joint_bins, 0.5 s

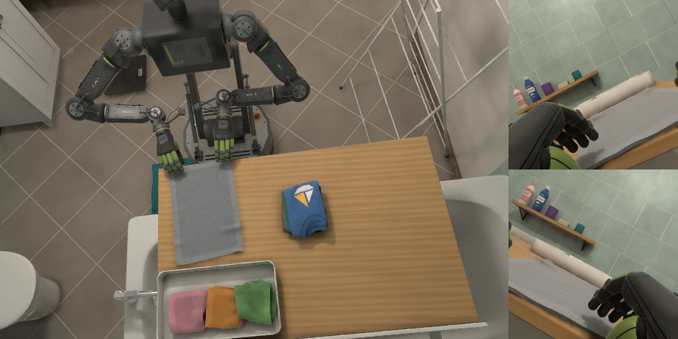R joints 54 52 -98 131 -36 -68 108, 446 -95 859, 64 29 -71, 73 7 68, 56, tips 15 12 124, 21 82 125, 4 82 125, -13 82 122, -28 85 109. L joints 34 36 -80 132 -40 -83 90, 427 58 864, 68 -18 -71, -73 -7 -68, 56, tips 15 -11 124, 21 -82 125, 4 -82 125, -13 -83 121, -28 -84 109. Torso joints 360. Base. Camera 1077 297 2248, -38 -7 -92, 8 99 -11

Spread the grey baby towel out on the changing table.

124 127 127 123 122 130 132 148 128 128 128 128 128 128 128 128 128 128 128 128 128 128 128 125 128 126 123 123 132 132 150 128 128 128 128 128 128 128 128 128 128 128 128 128 128 128 128 128 128 128
